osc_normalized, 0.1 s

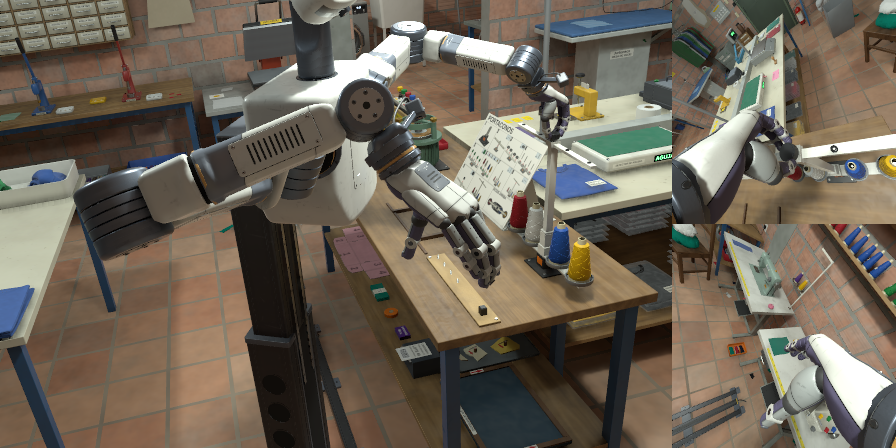R 359 -420 560, 0 0 -100, 96 -29 0, 96, tips 15 -12 123, 21 106 124, 4 106 125, -13 107 122, -28 104 102. L 491 537 409, -1 -1 -100, -63 -78 1, 20, tips 16 -30 124, 24 -66 125, 6 -64 125, -10 -40 63, -21 -40 57. Base. Camera 471 -1135 976, -31 84 -44, 95 30 -10

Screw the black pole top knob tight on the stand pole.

[0.000, 0.000, 0.000, 0.000, 0.000, 0.000, -1.00, 0.000, 0.000, 0.000, 0.000, 0.000, 0.000, 0.000, 0.000, 0.000, 0.000, 0.000, 0.000, 0.000, 0.000, 0.000, 0.000, 0.004, 0.000, 0.000, 0.003, -0.269, 0.89, 0.000, 0.000, 0.000, 0.001, 0.009, -0.007, 0.000, 0.000, 0.000, 0.000, 0.000, -0.008, 0.003, -0.005, -0.008, 0.000, 0.000, 0.000]
